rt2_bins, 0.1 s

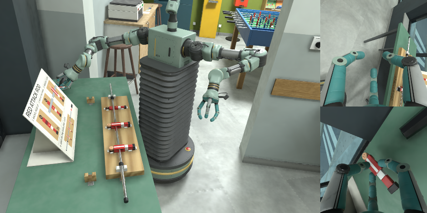R 615 -449 886, 61 -39 -69, -59 37 -72, 26, tips 0 -18 143, 21 8 145, -21 8 145. L 383 503 963, 68 24 -70, 66 23 72, 49, tips 0 32 147, 28 -16 147, -28 -16 147. Base. Camera 1428 936 1695, -69 -49 -53, -60 79 6

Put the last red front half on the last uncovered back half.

0 128 128 129 128 128 128 235 128 128 128 128 128 128 128 128 128 128 128 128 128 128 128 166 128 128 128 128 128 128 128 128 128 128 128 128
